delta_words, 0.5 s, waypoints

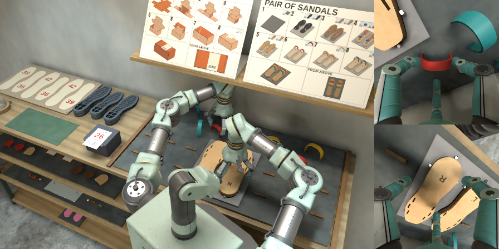R 155 993 866, 0 100 1, -92 0 40, 111, tips 0 -63 146, 55 32 146, -55 32 146. L 130 1023 1171, -5 100 3, -92 -6 39, 62, tips 0 41 147, 36 -21 147, -29 -17 145. Base. Camera 1076, -1 65 76, 100 2 0

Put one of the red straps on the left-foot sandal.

R up 1 near 6 tipaway 0 open 1t500499500i500500500m500500500 L left 26 up 8 near 10 tipaway 5 cw 37 tipleft 12 close 15t500495499i495507499m500500500 B500500500
